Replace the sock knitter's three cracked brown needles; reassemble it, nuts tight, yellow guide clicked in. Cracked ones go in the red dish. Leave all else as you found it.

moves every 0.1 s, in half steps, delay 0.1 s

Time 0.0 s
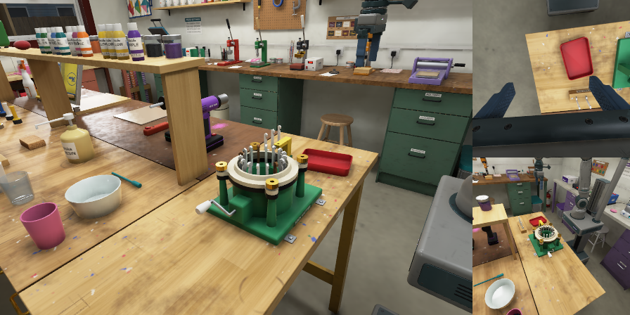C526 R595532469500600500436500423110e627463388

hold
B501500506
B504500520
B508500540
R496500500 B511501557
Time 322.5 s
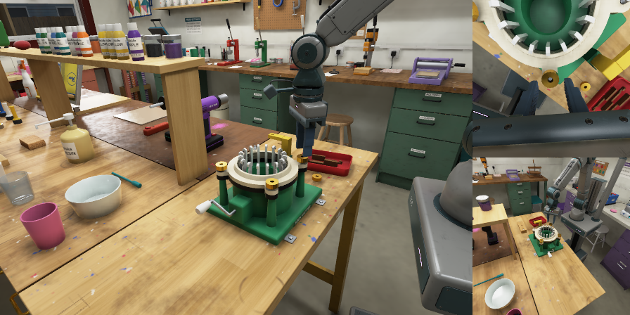C526 R538573409499600500480500598037e603464379

R521512532499388498503
R524526535499376498500
R524528535500374500500
R527528536500374500500
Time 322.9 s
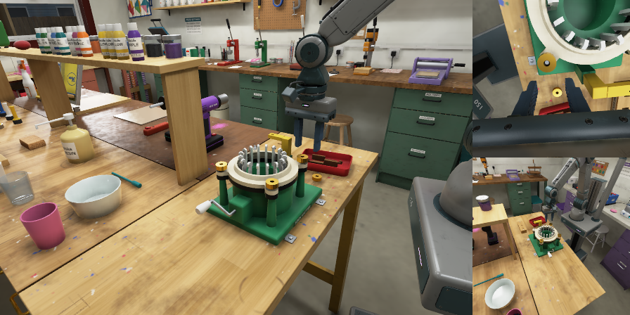C526 R542574415500600500424500565040e604464381

R527526536500374500500
R525526537500374500500
R526526534500374500500
R526526534500372500500
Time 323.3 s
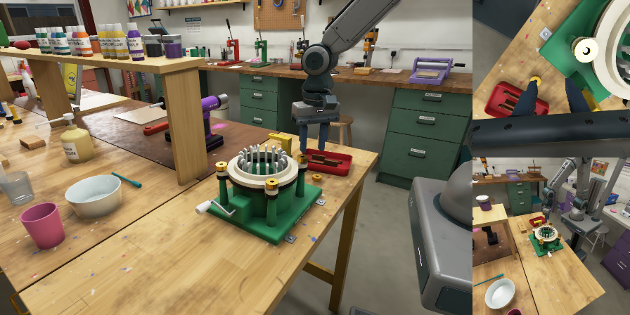C526 R548581423499600500404499473040e603465385

R524526535500372500500
R525526537500374500500
R524532535500376500500
R523552532500386500500
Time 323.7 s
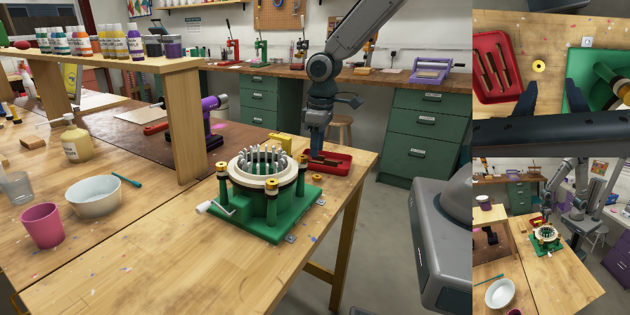C526 R553586430499600500460500408040e602466390

R518572527500402500500
R512574519500438500500
R506558508502472499500
R502532499502492499500
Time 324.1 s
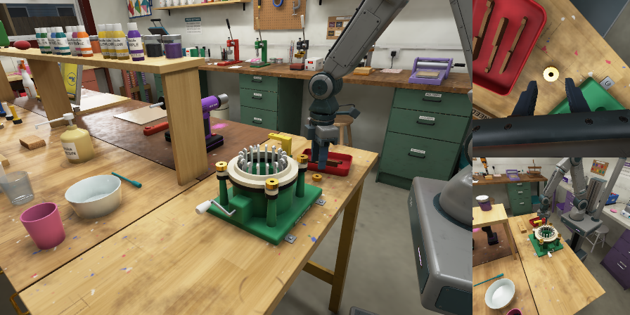C526 R556599435500600500516500401040e598470401

R499512498
hold
hold
hold
R500516500
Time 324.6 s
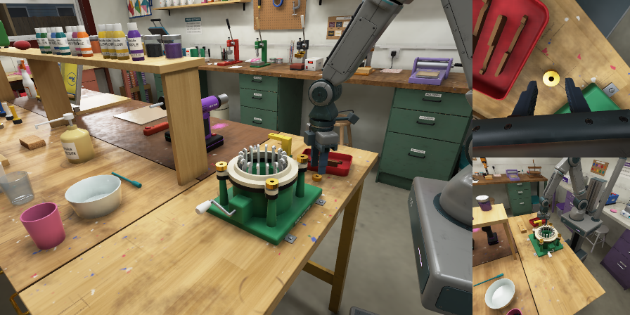C526 R556602435500600501518501402040e595472403

R501534502
R501544502
R500538500
R500524500
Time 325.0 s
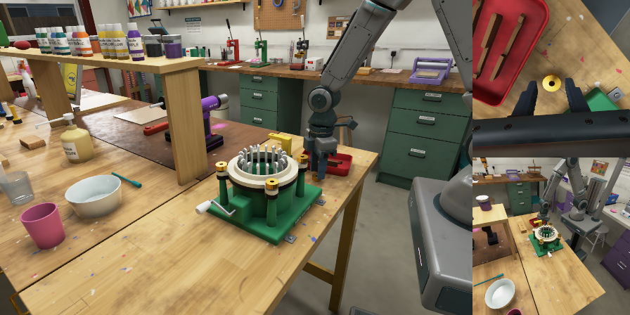C526 R556607435500600501518500402040e592474406

hold
hold
R500498500501500502460
hold
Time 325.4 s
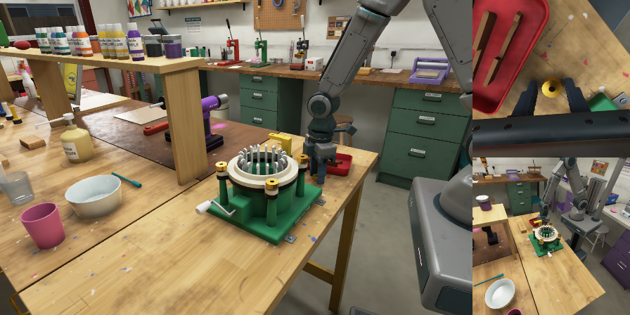C526 R556611436500600501518501402040e590476408

hold
hold
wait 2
R500482500
R500460500
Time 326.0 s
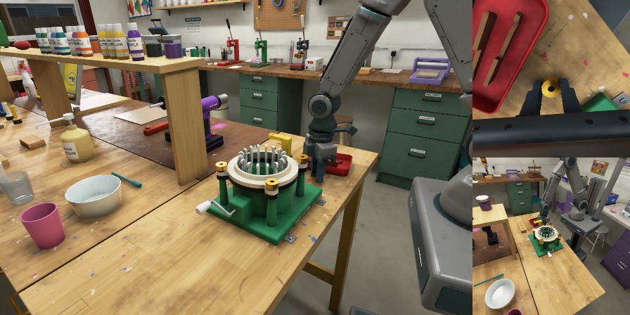C526 R556610435499600501518501402026e590476408

R500426500
R500400500
R500382500
R497378499499494498500
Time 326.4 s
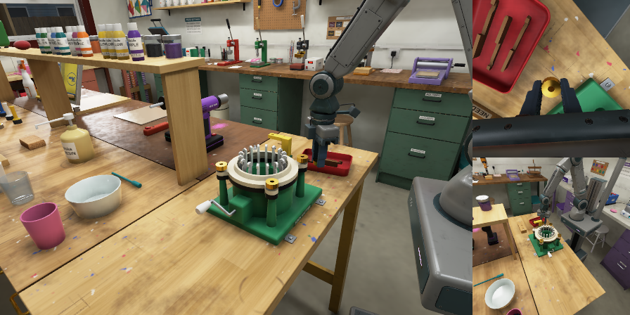C526 R556597436499600501517501402026e598470401

R486378497499480498500
R472386497499458498500
R455412496500428500500
R437444495498402501500
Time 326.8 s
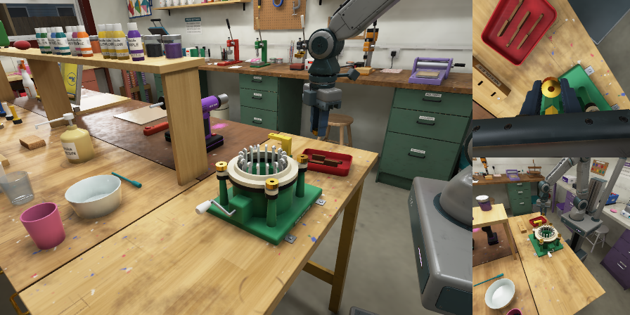C526 R553570435500600501537501407026e609464389

R427478493498388501500
R425498493500386500500
R427506493500386500500
R425508493500384500500
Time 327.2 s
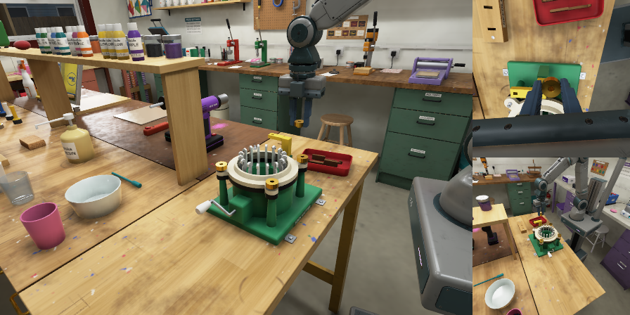C526 R538566433500600500591500459026e605465392

R425508493500384500500
R427508493501384502500
R427508493499386503500
R427508493498386501500
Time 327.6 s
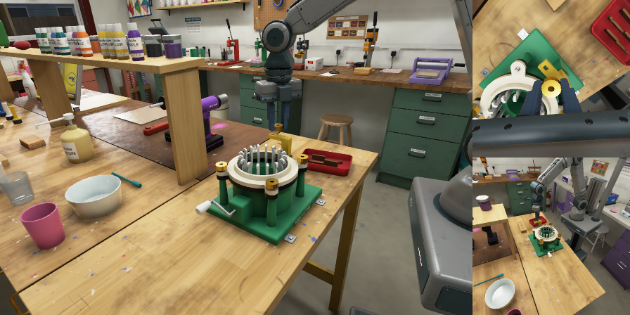C526 R523567432500600501593500538026e597470400

R431514493500394500500
R442522493501408502500
R463532495501440502500
R482536499498470501500
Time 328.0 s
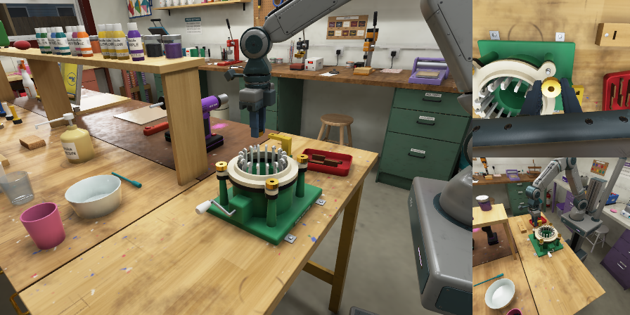C526 R510571431500600501547500588026e589476408

R496524500
R500510500500498500500
hold
hold
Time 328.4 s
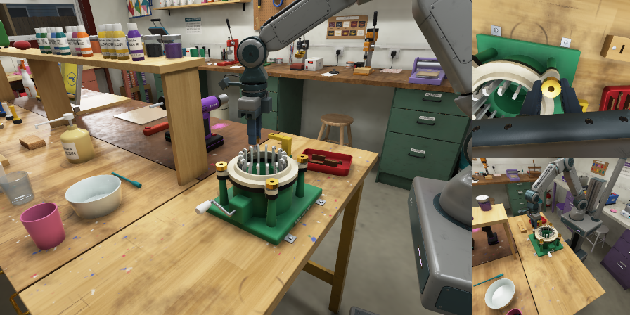C526 R509575431500600500540500592026e586479411

hold
R500502500
R500506500
R500510500
R501510502
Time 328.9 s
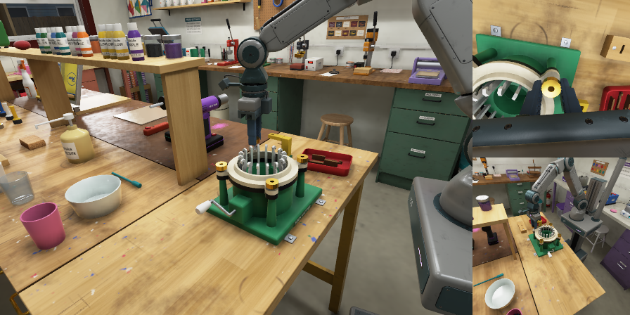C526 R509576430500600500540500591026e586479411

R500512500
R500512500
hold
R500502500
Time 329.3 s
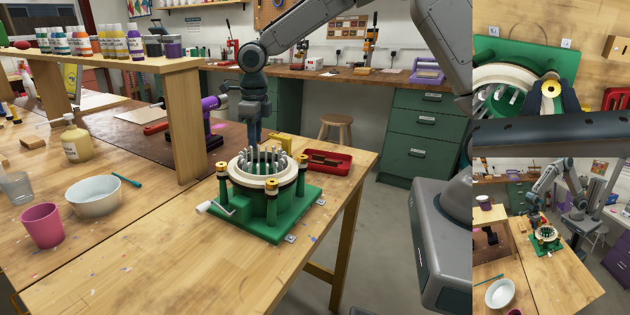C526 R509578431500600500540500591026e585480412

hold
hold
R500500500500548500500
R500502500500596500500
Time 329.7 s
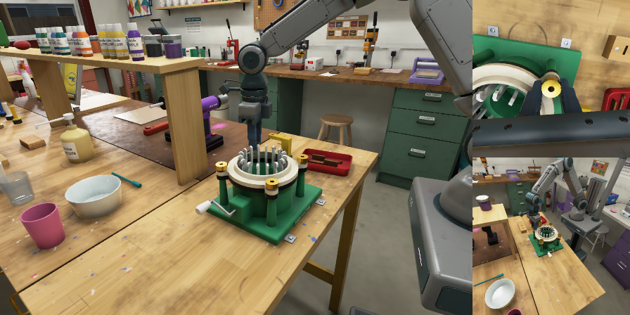C526 R509579431500600500540500591026e585480412

R500502500500622500500
R500502500500622500500
R500502500500622500500
R500502500500624500500
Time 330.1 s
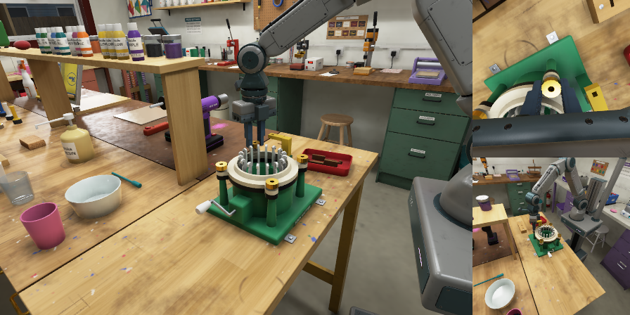C526 R509579431500600500591500540026e583479407

R500502500500624500500
R500502500500624500500
R500502500502622499500
R500502500500622500500
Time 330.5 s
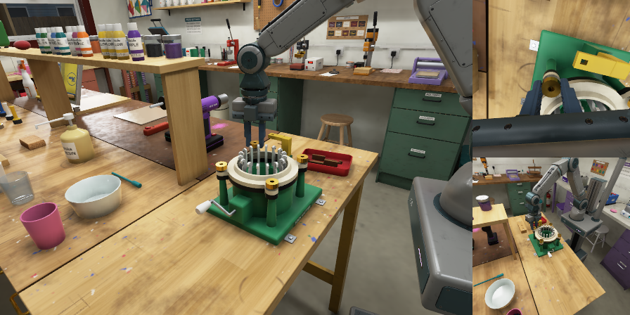C526 R509579431499600500590501457026e580478401

R500502500500624500500
R500502500500624500500
R500502500500624500500
R500502500499622498500
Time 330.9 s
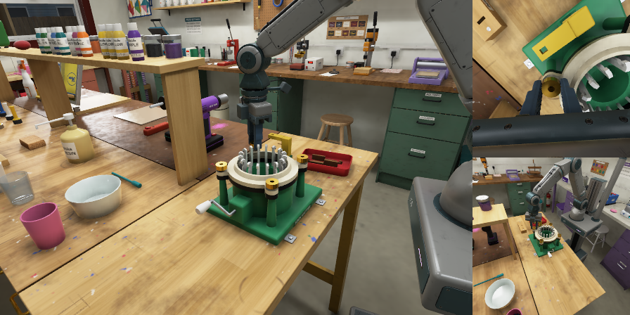C526 R509579431499600500526501404026e578477396

R500502500499622498500
R500502500500624500500
R500502500500624500500
R500502500500624500500
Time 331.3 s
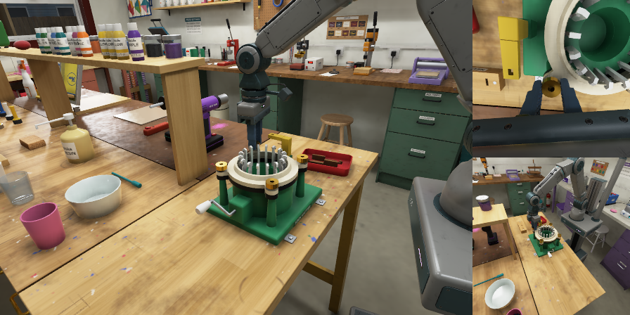C526 R509579431499600500444500417026e575478391

R500502500500624500500
R500502500500624500500
R500502500500622500500
R500502500500622500500
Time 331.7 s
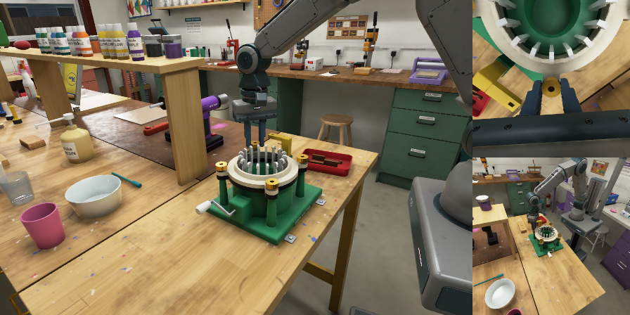C526 R509579430499600500401499488026e572479386

R500502500500622500500
R500502500500624500500
R500504500500624500500
R500504500500624500500
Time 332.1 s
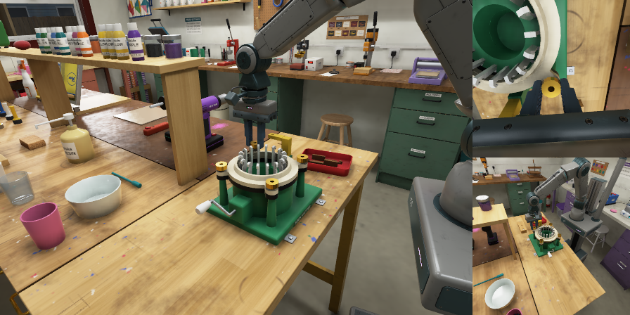C526 R509579430499600500419499559026e569480380

R500504500500622500500
R500504500500622500500
R500504500500624500500
R500504500500616500500
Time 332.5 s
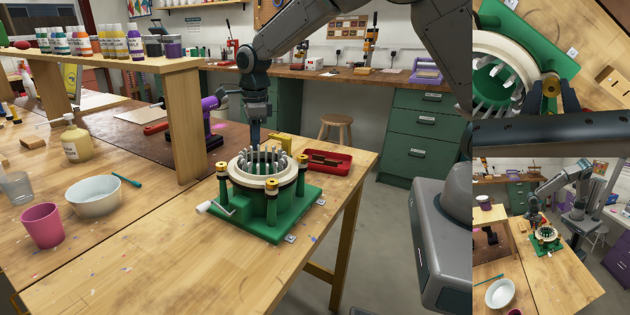C526 R509579430499600500502500600026e565483374

R500502500500576500500
R500502500500532500500
hold
hold
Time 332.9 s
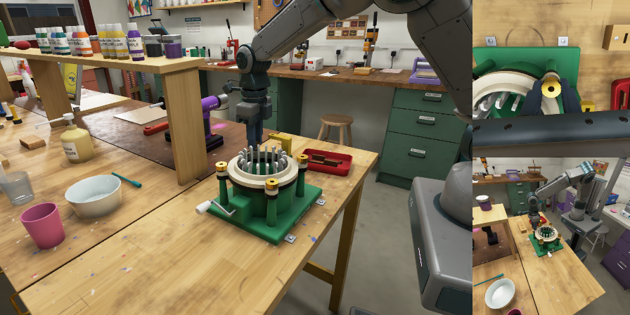C526 R509579430499600500555501584026e562485370

R500504500500498500510
hold
R500502500
hold
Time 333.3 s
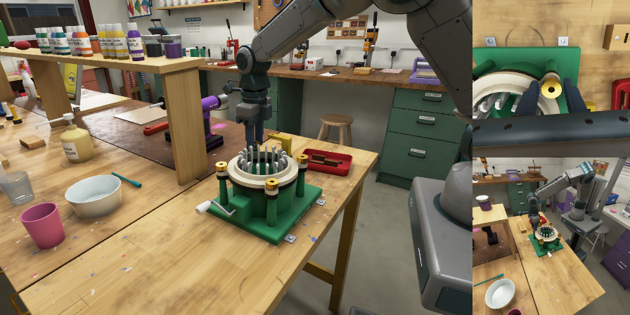C526 R509579430499600500555501584036e562485370

R500498500500492500500
R500500500500452500500
R500500500500408500500
R501500502500380500500
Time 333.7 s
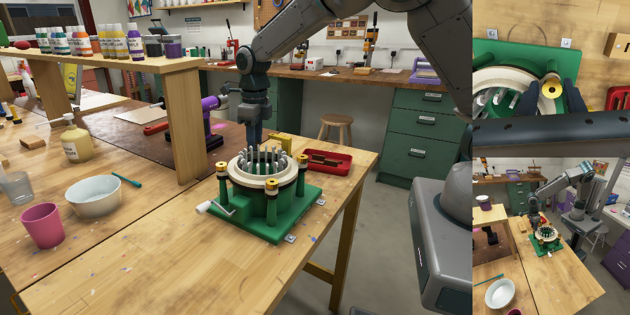C526 R509579430499600500536500593036e563485371

R501498502500374500500
R500498500500374500500
R500498500498376501500
R502500499498376501500
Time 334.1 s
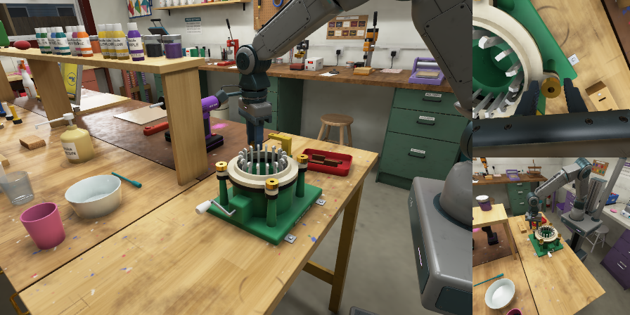C526 R509579430499600500462500592036e567481378

R500500500500374500500
R500500500500374500500
R500500500500374500500
R501500502500376500500
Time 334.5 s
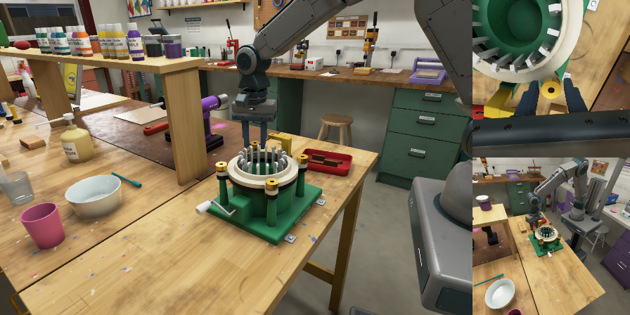C526 R509579430500600500402500519036e571479384

R500498500500374500500
R500500500500374500500
R500500500500374500500
R502500499500376500500
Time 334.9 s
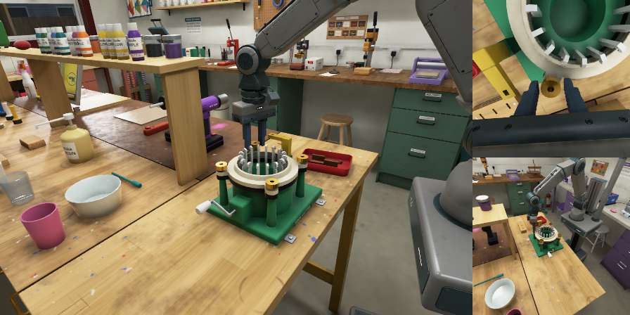C526 R509579430500600500416500446036e574478390

R500498500500376500500e511498519
R500500500500374500500
R500500500500374500500
R500500500500374500500
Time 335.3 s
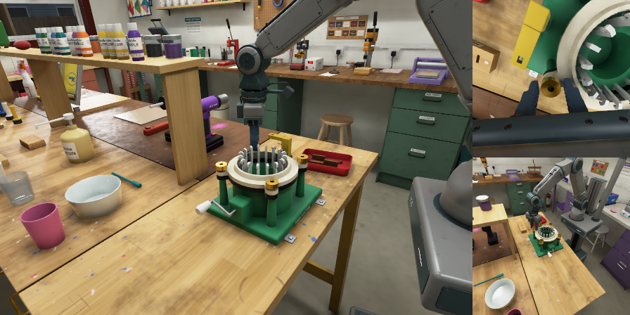C526 R509579430499600501499501400036e577478394

R501498502500376500500
R500500500500376500500
R500500500500374500500
R500500500500374500500
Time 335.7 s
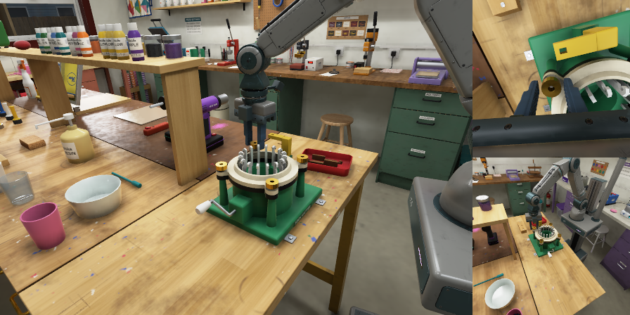C526 R509579430499600500576501434036e579478400

R500500500500374500500
R500500500500374500500
R500500500500374500500
R500500500500376500500
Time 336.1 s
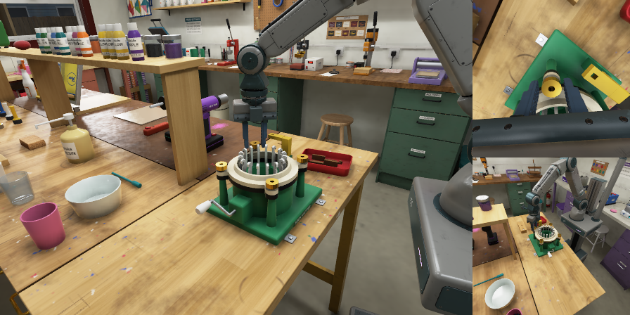C526 R509579431500600500599500517036e582478405

R500500500500380500500
R500500500500406500500
R500500500500438500464
R500500500500470500500
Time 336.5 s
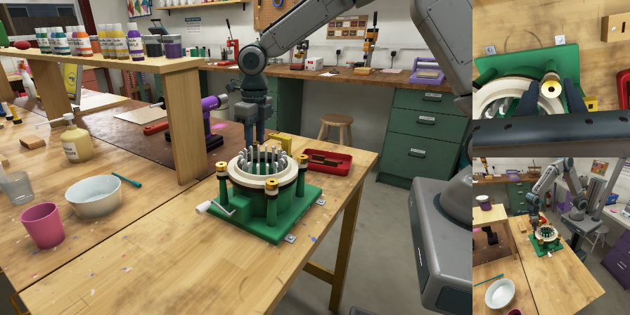C526 R509579431500600501562500579031e585480411

hold
hold
R500500500500508500500
R500500500500550500500
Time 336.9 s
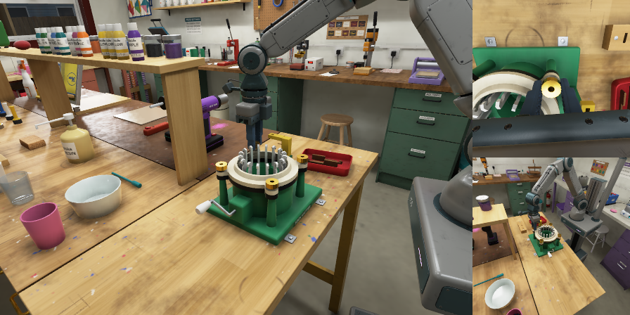C526 R509579431500600501555500584026e585480412

R500500500500596500500
R500500500500622500500
R500500500500628500500
R500500500500628500500
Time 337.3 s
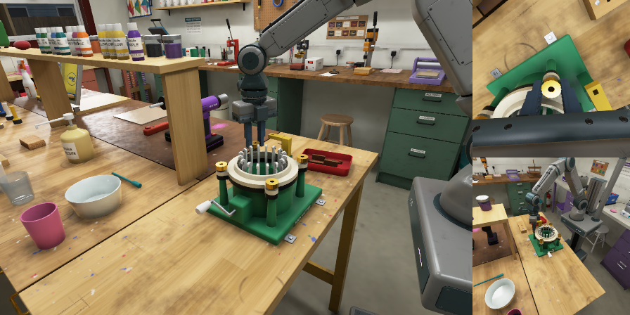C526 R509579431500600500590500543026e583479408

R500500500500628500500
R500500500500630500500
R500500500500630500500
R500500500500628500500
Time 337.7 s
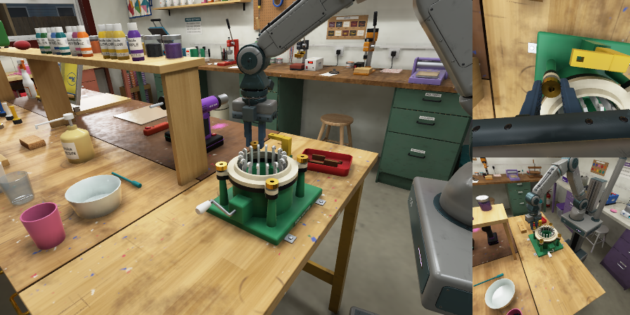C526 R509579431500600500584501446026e581478402

R500500500500628500500
R500500500500628500500
R500500500500630500500
R500500500500630500500
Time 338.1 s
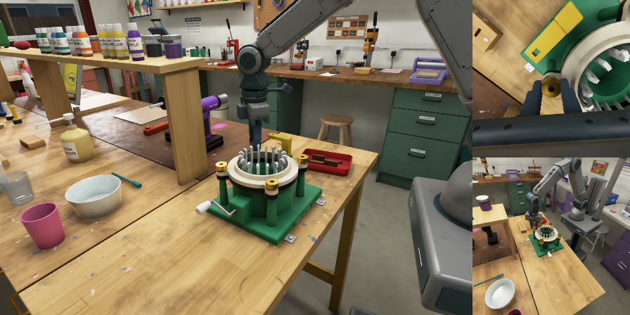C526 R509579431499600500522500402026e578478397

R500500500500628500500
R500500500500628500500
R500500500500628500500
R500500500500630500500
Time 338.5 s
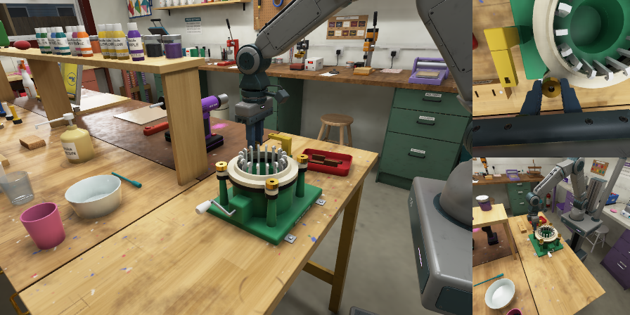C526 R509579430499600500429500429026e575478392

R500500500500630500500e478508466
R500500500500628500500
R500500500500628500500
R500500500500628500500
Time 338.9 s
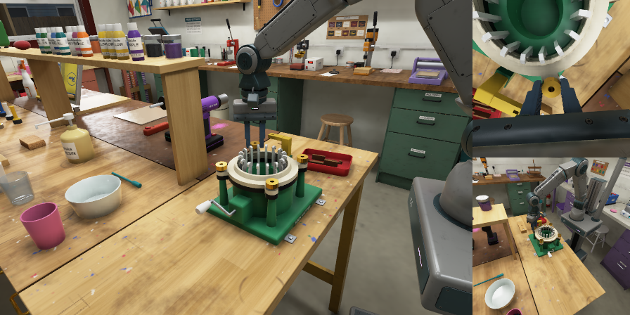C526 R509579430499600500401499511026e572479385

R500500500499630498500
R500500500499630498500
R500500500500628500500
R500500500500628500500
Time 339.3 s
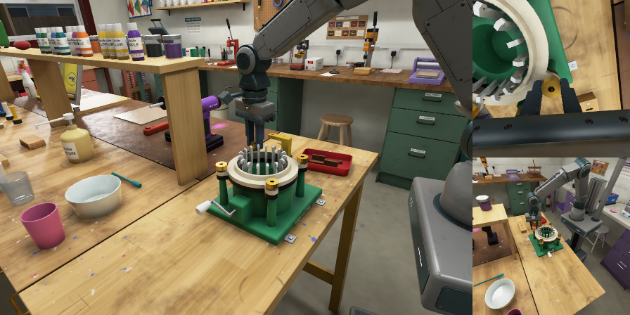C526 R509579430499600500447500585026e568481379

R500500500500628500500
R500500500500628500500
R500500500500620500500
R500500500500580500500
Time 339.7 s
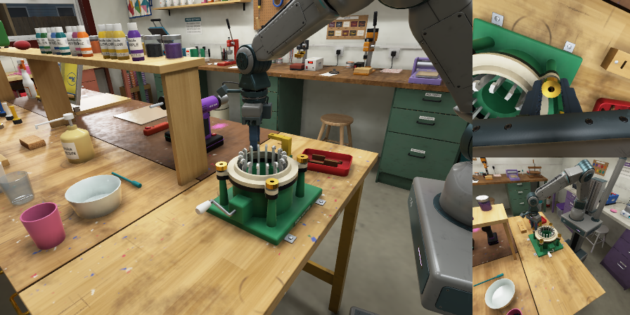C526 R509579430499600500533501595026e564484373

R500500500500534500500
hold
hold
R500500500500500500510
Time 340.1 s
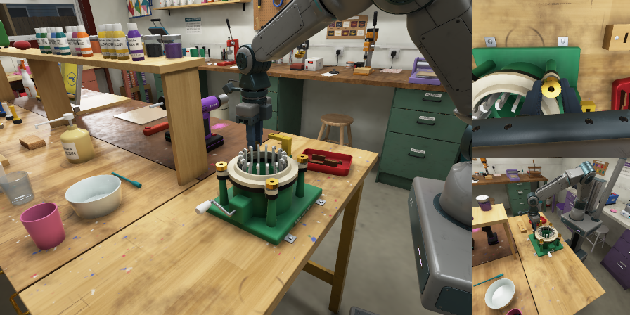C526 R509579430499600500555501584026e562485370

hold
hold
hold
R500500500500492500500
R500500500500450500500
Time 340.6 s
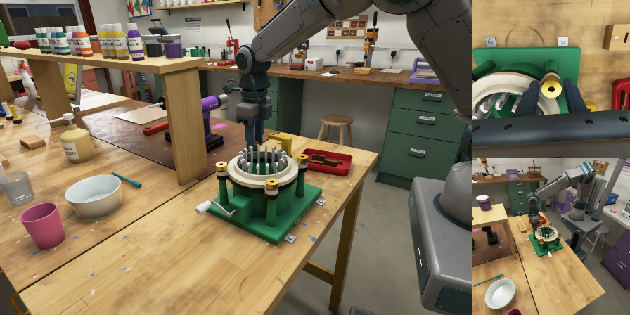C526 R509579430499600500555501583036e562485370

R500500500500406500500
R503498501500380500500
R503498501500376500500
R500500500500374500500
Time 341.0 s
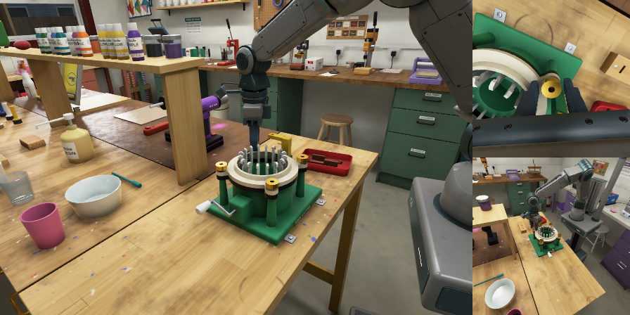C526 R509579430499600500516500599036e565483374

R500500500500374500500
R500500500500374500500
R500500500500376500500
R500500500500376500500
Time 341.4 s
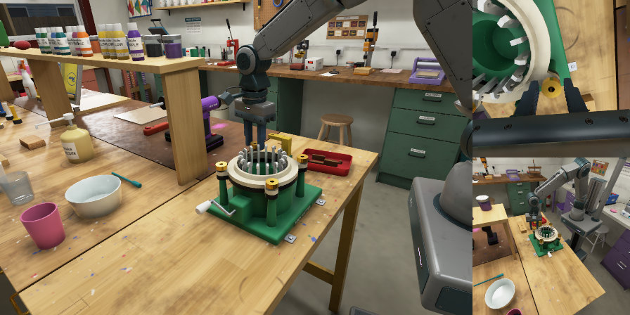C526 R509579430499600500434499575036e569480381

R500500500499374498500
R500498500499374498500
R500500500500374500500
R500500500498374501500
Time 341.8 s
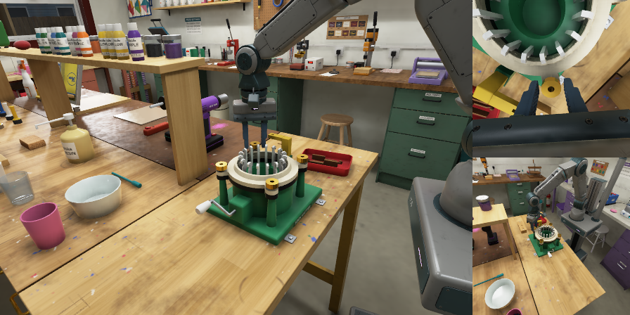C526 R509579430500600500401500487036e572479387

R503500501498374501500
R501500502500376500500
R500500500500376500500
R499500498500374500500
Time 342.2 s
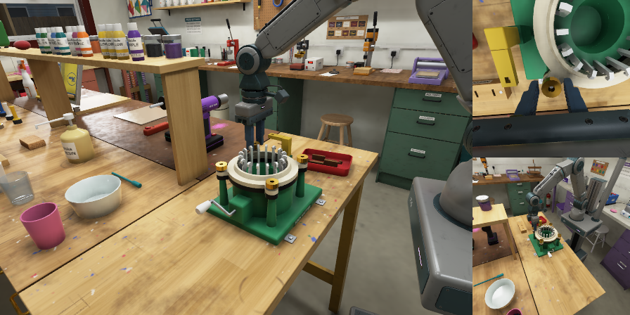C526 R509579431499600500447500415036e576478392

R500500500500374500500
R500500500500374500500e511500519
R500500500500376500500
R500500500500376500500
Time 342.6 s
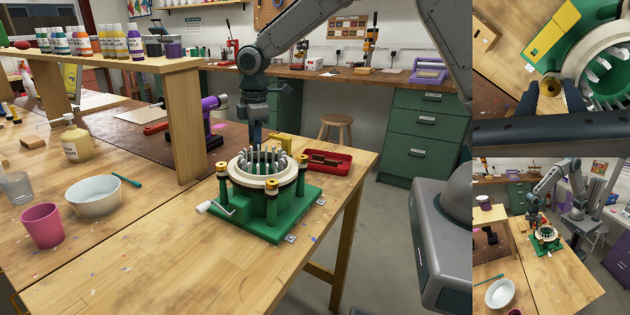C526 R509579431500600500531501405036e578478397

R501500502500374500500
R501500502500374500500
R500500500500374500500
R500500500500374500500
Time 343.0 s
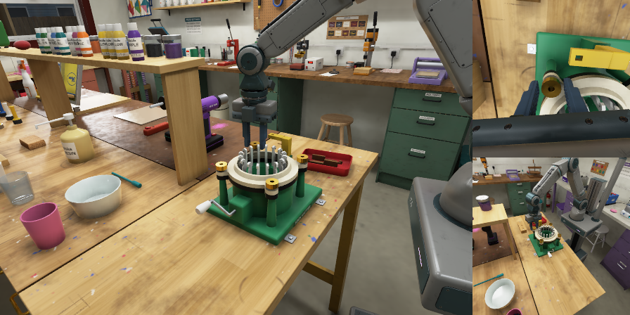C526 R509579431500600500593500463036e581478403

R500500500500374500500
R500500500500376500500
R500500500498380501500
R502500499498406501500
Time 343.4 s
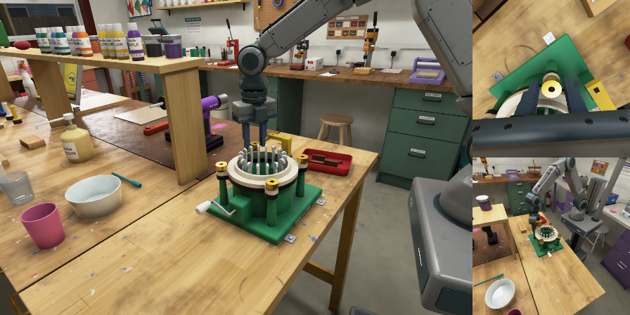C526 R509579431500600501588500547036e583479408

R500500500500438500464
R499500498500470500500
hold
R500500500500498500500
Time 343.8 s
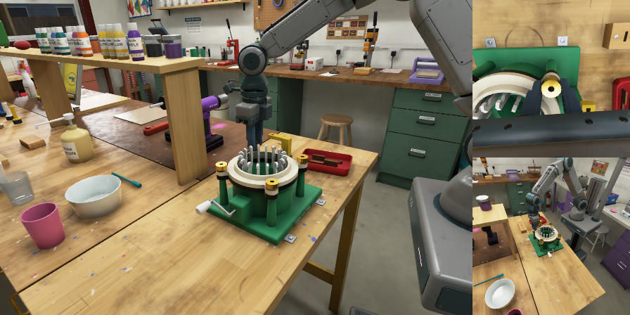C526 R509579431500600500555500583026e585480412

R500500500500508500500
R500500500500550500500
R500500500500596500500
R500500500500622500500
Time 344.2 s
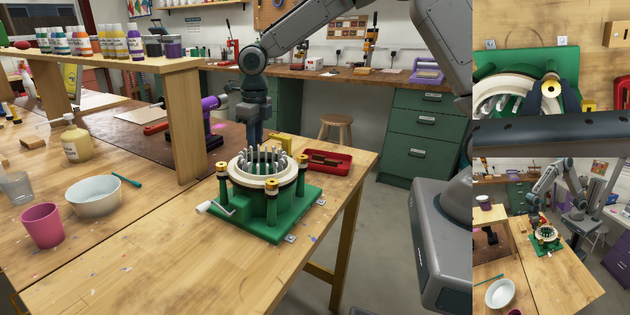C526 R509579431500600500565500576026e585480411

R500500500500628500500
R500500500500630500500
R500500500500630500500
R500500500500628500500
